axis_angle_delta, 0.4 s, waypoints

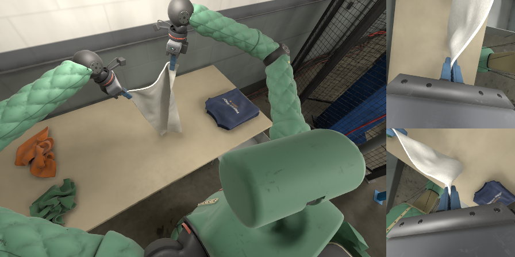R 670 -121 1353, 1 15 -99, 72 -69 -10, 3. L 698 83 1257, 1 -45 -89, -100 7 -4, 3. Base. Camera 113 201 1828, 43 -38 -82, -56 -83 9

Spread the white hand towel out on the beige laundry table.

right position: 1.5 -1.1 0.2; rotation: -0.30 -0.30 0.90 17.3; gripper: 0.1
left position: 0.7 0.1 3.3; rotation: 0.84 -0.47 0.28 7.8; gripper: 0.0
base: 0.0 0.0 0.0
